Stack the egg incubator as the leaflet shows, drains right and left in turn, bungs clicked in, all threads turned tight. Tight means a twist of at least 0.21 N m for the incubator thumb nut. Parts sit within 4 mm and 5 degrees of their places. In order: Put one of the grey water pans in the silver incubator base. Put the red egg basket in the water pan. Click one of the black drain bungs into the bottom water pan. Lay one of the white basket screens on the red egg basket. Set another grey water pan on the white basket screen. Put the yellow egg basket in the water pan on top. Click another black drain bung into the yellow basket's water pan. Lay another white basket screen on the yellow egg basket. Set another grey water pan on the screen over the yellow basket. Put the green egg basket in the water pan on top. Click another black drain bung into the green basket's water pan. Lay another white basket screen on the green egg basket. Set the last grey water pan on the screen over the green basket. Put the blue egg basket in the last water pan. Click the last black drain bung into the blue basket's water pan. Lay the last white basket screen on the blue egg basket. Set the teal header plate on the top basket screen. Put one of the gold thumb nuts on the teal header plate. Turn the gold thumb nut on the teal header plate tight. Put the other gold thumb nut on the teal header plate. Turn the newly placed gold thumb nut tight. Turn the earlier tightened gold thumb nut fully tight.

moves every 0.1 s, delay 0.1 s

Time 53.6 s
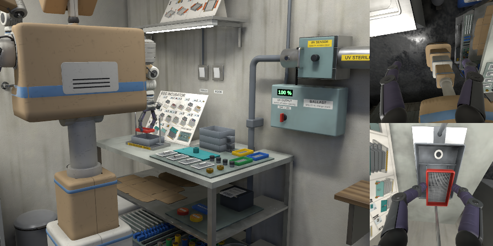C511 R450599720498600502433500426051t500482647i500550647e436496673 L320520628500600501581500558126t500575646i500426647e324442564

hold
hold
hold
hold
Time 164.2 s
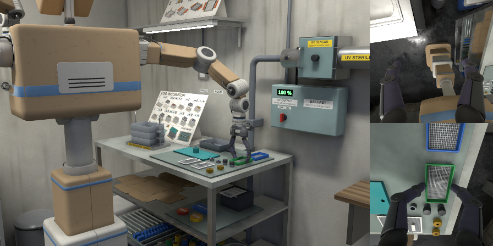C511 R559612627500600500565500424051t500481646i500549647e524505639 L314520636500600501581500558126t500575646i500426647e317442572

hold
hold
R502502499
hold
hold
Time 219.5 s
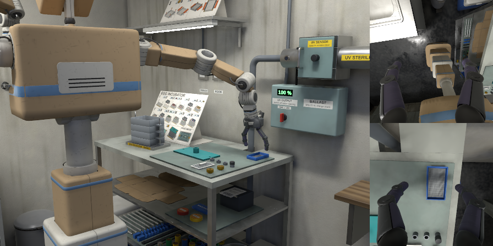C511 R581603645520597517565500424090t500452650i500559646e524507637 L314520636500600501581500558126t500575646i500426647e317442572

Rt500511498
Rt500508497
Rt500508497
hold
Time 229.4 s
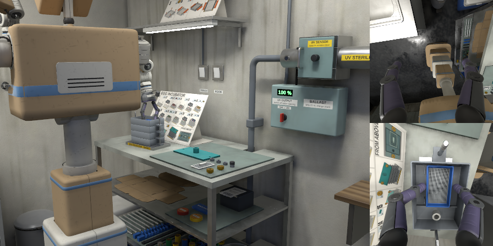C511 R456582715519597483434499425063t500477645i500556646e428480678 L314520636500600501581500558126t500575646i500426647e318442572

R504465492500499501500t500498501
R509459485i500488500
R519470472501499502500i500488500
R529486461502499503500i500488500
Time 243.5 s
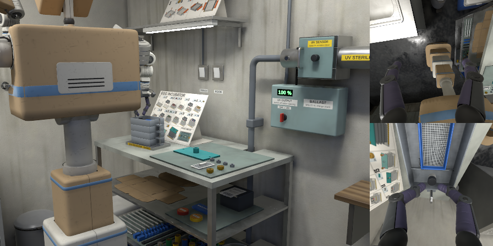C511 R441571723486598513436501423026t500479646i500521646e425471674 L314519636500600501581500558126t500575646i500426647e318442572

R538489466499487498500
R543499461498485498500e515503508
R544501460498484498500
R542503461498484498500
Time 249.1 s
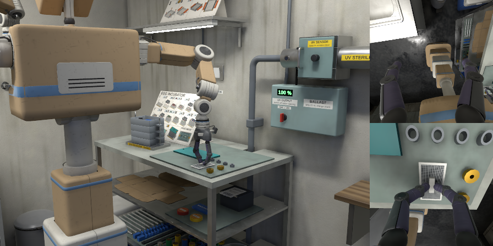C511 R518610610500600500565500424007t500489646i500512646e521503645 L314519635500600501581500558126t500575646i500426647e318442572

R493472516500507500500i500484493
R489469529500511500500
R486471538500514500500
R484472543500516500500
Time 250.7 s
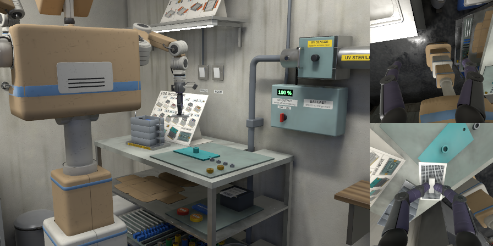C511 R491566679501600499485499401007t500489646i500512646e446471680 L314519636500600501581500558126t500575646i500426647e317442572

R462493538501518500500
R458499534501517500500
R457502531500517501500
R457503531500517501500
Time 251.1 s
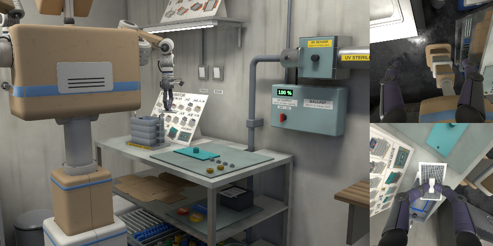C511 R474565695501600499461499408007t500489646i500512646e431470676 L314520636500600501581500558126t500575646i500426647e317442572

R458502533501517500500
R460503534501517500500
R464507532501516500500
R471513527501513500500
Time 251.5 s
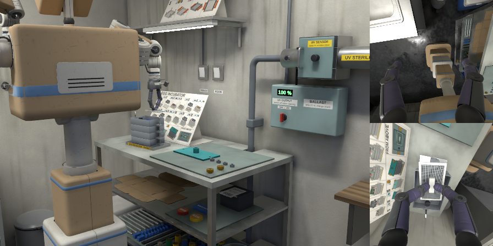C511 R457566710501600499441500419007t500489646i500512646e424471673 L314519636500600501581500558126t500575646i500426647e317442572

R482520516501509501500
R492522505
R500515498
R501506497
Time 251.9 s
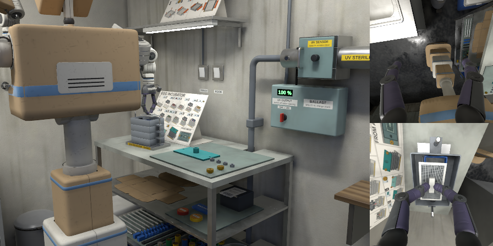C511 R452574715500600499435500424007t500489646i500512646e424476675 L314519636500600501581500558126t500575646i500426647e317442572

R501500496500500500500
hold
hold
hold
hold
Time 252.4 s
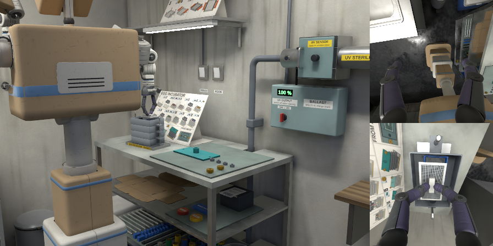C511 R452574715500600499435500424007t500489646i500512646e424476675 L314519636500600501581500558126t500575646i500426647e317442572

hold
R502499496
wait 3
R500499491500500499500
R500500486501500499500
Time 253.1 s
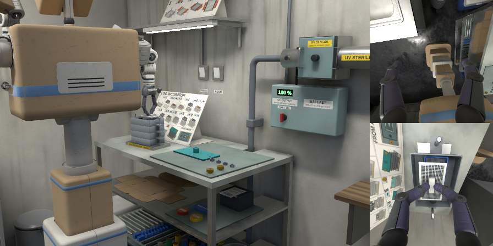C511 R452574715500600499435500424007t500489646i500512646e424475675 L314519636500600501581500558126t500575646i500426647e317442572

R500502488501499499500
R501506493
R501508496
R502509497
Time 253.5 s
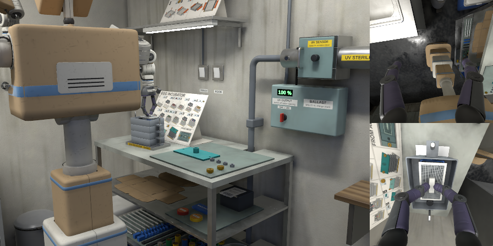C511 R452575712501600500435501424007t500489646i500512646e422477674 L314519635500600501581500558126t500575646i500426647e317442572

R502506497
hold
hold
hold
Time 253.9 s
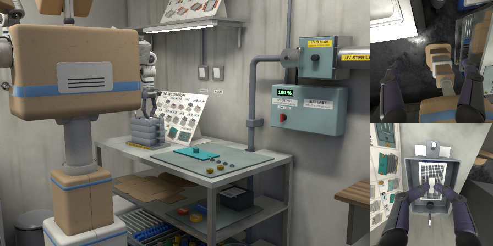C511 R452578712501600500435501424007t500489646i500512646e422478675 L314519636500600501581500558126t500575646i500426647e317442572

hold
R501501496
R501503496
R501505496
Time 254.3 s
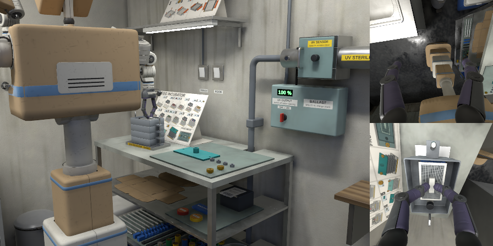C511 R452578712501600500435501424007t500489646i500512646e422478675 L314519636500600501581500558126t500575646i500426647e317442572

R501505497
R500504497
hold
hold
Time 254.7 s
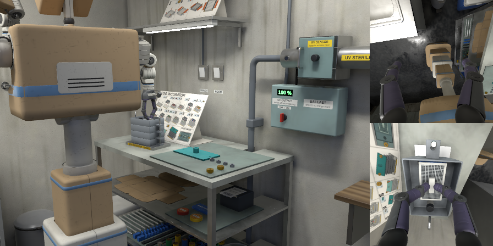C511 R452580712501600500435501424007t500489646i500512646e422479675 L314519636500600501581500558126t500575646i500426647e317442572

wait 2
Rt500508497i500488495
Rt500503499i500496499
R501499497t500499500i500501500
Rt500497500i500503500
Rt500495500i500505500
Rt500489499i500510499
Rt500491500i500508500
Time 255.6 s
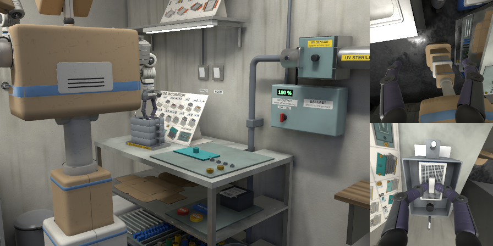C511 R452580712501600500435501424015t500485646i500516647e422479675 L314519636500600501581500558126t500575646i500426647e317442572

Rt500495500i500505500
hold
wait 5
R501498496
R501489496
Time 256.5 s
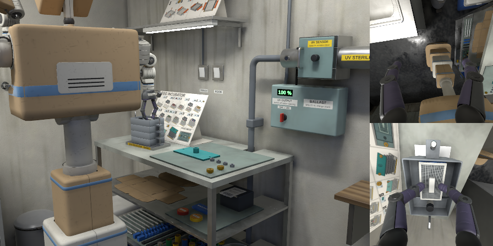C511 R452579712501600500435501424028t500478646i500522647e422479675 L314519636500600501581500558126t500575646i500426647e317442572

R502479496
R506471493500501500500
R513470486
R525479476499502499500
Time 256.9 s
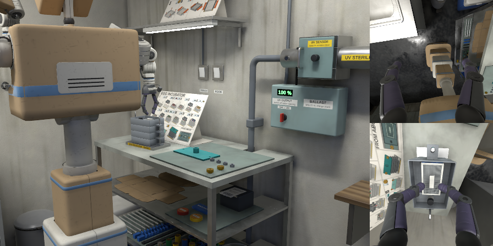C511 R455569710501600501434501425028t500478646i500522647e422472672 L314519636500600501581500558126t500575646i500426647e317442572

R537492468498502498500
R542504465497503498500
R541511464497503499500
R540517465498503499500
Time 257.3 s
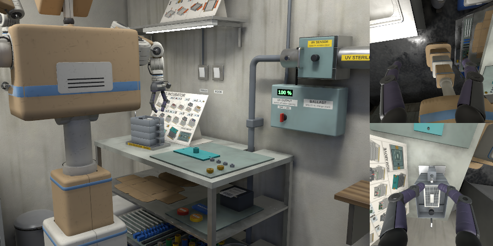C511 R470569697503600498431501427028t500478646i500522647e428473676 L314519636500600501581500558126t500575646i500426647e318442572

R539521464498502498500
R538524465498502498500
R538525465498503498500
R538525466498503498500
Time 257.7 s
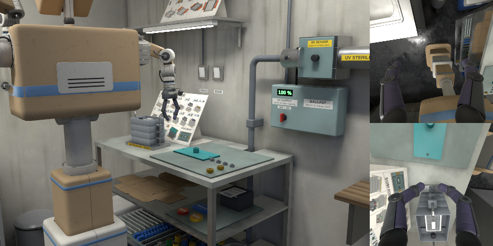C511 R486579684505600495429500430028t500478646i500522647e439482682 L314519636500600501581500558126t500575646i500426647e317442572

R538525466498503498500
R537525466498503498500e524524507
R536525467498503498500
R535525468498502498500
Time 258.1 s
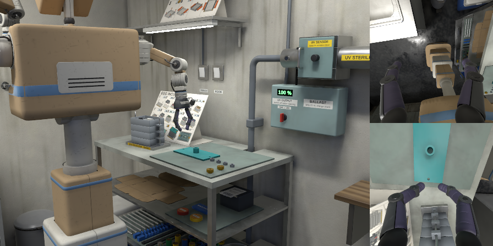C511 R502589671508599492426500433028t500478646i500522647e455492685 L314519636500600501581500558126t500575646i500426647e317442572

R532525470499502498500
R525525476499502499500
R516522484
R508513491
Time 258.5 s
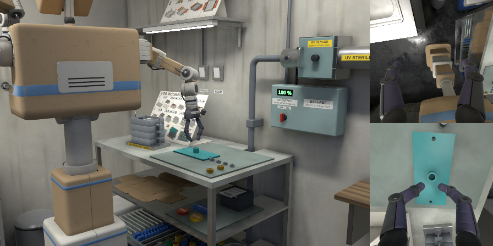C511 R512600662509599490424500435028t500478646i500522647e468502684 L314519636500600501581500558126t500575646i500426647e317442572

R502505496
hold
hold
hold
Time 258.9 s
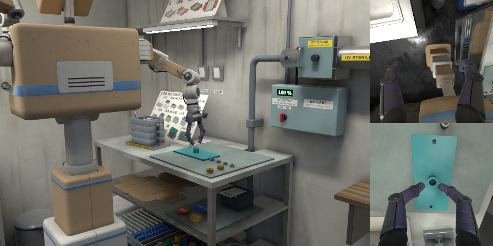C511 R513601661509599490424500435028t500478646i500522647e468504684 L314520636500600501581500558126t500575646i500426647e317442572

hold
R500509496t500494500i500506500
R499517495
R500521496499500500500
R500519497
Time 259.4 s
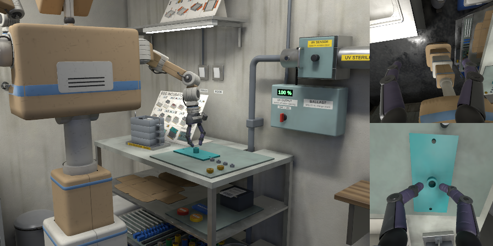C511 R513606660509599490424500435037t500473646i500527647e469507683 L314519636500600501581500558126t500575646i500426647e317442572

R500511498t500499500
hold
hold
R500500497
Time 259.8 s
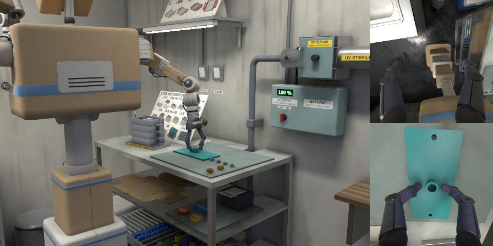C511 R513610660509599489424500435040t500472646i500528647e469509683 L314519636500600501581500558126t500575646i500426647e317442572

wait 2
Rt500505500i500495500
hold
Rt500505500i500495500
Rt500505500i500495500
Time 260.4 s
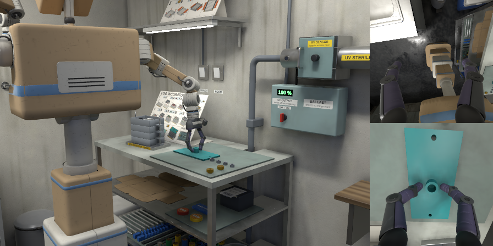C511 R513610660509599489424500435034t500475646i500525647e469509683 L314519636500600501581500558126t500575646i500426647e317442572

Rt500505500i500495500
Rt500505500i500495500
Rt500501500i500499500
Rt500510496i500485494
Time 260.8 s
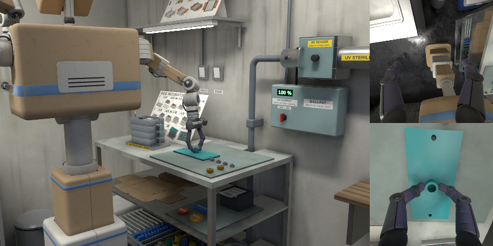C511 R513610660509599489424500435024t500480646i500521647e469509683 L314519636500600501581500558126t500575646i500426647e317442572

Rt500520491i500471486
Rt500526487i500462479
R499494498
R498483499t500523489i500467483
R492470500t500516493i500476489
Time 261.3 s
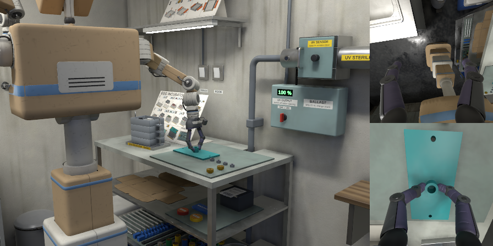C511 R513607660509599489424500435020t500482645i500519646e468508684 L314519636500600501581500558126t500575646i500426647e317442572

R484460503500499500500t500511496i500483494
R476455505t500513495i500479492
R471454507500498500500t500517494i500476490
R469455508t500519492i500472487
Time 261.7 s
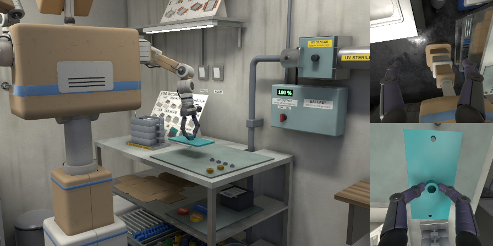C511 R503589663510599489425500433021t500481645i500519646e456494686 L314520636500600501581500558126t500575646i500426647e317442572

R468455508500498501500t500522490i500468484
R468456509500497501500t500524488i500465481
R467457512t500525488i500464480
R468461518500498500500i500463480
